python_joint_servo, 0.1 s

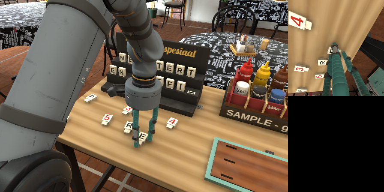R joints 22 -23 41 102 -12 48 18, 561 -48 21, -9 1 -100, -50 -87 4, 44. Torso joints 712. Base. Camera 153 -252 511, 74 35 -58, 43 -90 1
arm.servo_j([0.383, -0.407, 0.722, 1.784, -0.208, 0.844, 0.318])
arm.gripper.move(0.044)
torso.move(0.712)
base.move(0.000, 0.000, 0.000)

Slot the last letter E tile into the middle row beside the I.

arm.servo_j([0.316, -0.320, 0.861, 1.488, -0.335, 1.215, 0.194])
